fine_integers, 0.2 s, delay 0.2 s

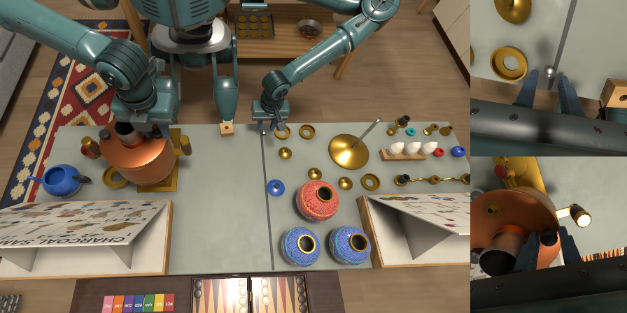R 468 -32 266, -1 0 -100, 8 100 0, 31. L 316 267 45, 1 1 -100, 0 -100 -1, 31. Base. Camera 777 129 770, -43 4 -90, 3 100 2
46786,-3223,26583,-1221,-31337,54,3066,31643,26729,4520,-31357,53,-131,3148,0,0,0

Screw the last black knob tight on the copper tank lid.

46826,-3166,26596,13384,-28377,-31,3066,31649,26724,4519,-31356,53,-130,3148,6,-5,-3
